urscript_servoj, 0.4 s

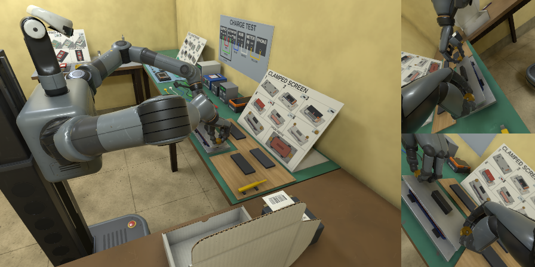R joints 107 64 -111 121 59 -45 78, 579 -64 856, 0 -2 -100, 95 31 -1, 19, tips 19 28 123, 25 64 125, 6 63 125, -13 42 57. L joints 90 72 -88 101 128 -52 -47, 571 139 856, 0 1 -100, -14 99 1, 18, tips 19 -30 123, 25 -64 125, 6 -66 124, -13 -42 57. Torso joints 503. Base. Camera 228 -766 1398, 30 78 -55, 93 -36 0
servoj([1.8607, 1.1089, -1.9383, 2.1084, 1.0330, -0.7816, 1.3543]) # right
rq_move(205) # right
set_thumb([0.019, 0.028, 0.123]) # right
set_index([0.025, 0.064, 0.125]) # right
set_middle([0.006, 0.063, 0.125]) # right
set_ring([-0.013, 0.042, 0.057]) # right
servoj([1.5714, 1.2502, -1.5301, 1.7715, 2.2411, -0.8997, -0.8159]) # left
rq_move(207) # left
set_thumb([0.019, -0.030, 0.123]) # left
set_index([0.025, -0.064, 0.125]) # left
set_middle([0.006, -0.066, 0.124]) # left
set_ring([-0.013, -0.042, 0.057]) # left
set_torso([0.503])
set_base([0.000, 0.000, 0.0000])

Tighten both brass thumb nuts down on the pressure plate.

servoj([1.8847, 0.8493, -1.8591, 2.0002, 1.2119, -1.3786, 2.1448]) # right
rq_move(244) # right
set_thumb([0.023, 0.063, 0.108]) # right
set_index([0.023, 0.042, 0.117]) # right
set_middle([0.006, 0.043, 0.115]) # right
set_ring([-0.013, 0.043, 0.056]) # right
servoj([1.5104, 0.9097, -1.3654, 1.2823, 2.3491, -1.5708, -1.6438]) # left
rq_move(245) # left
set_thumb([0.022, -0.065, 0.106]) # left
set_index([0.023, -0.046, 0.118]) # left
set_middle([0.006, -0.050, 0.117]) # left
set_ring([-0.013, -0.041, 0.058]) # left
set_torso([0.502])
set_base([0.000, 0.000, -0.0001])
